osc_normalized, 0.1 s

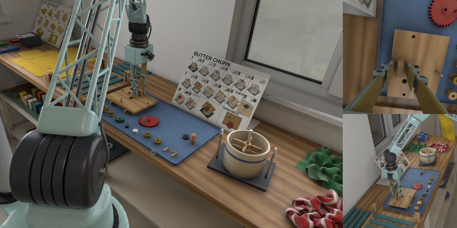R 729 526 62, -1 0 -100, -100 1 1, 38. Base. Camera -148 -395 716, 67 53 -53, 65 -76 7

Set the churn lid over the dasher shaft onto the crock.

[0.000, 0.000, 0.000, 0.000, 0.000, 0.000, 1.00, 0.000, 0.000, 0.000]
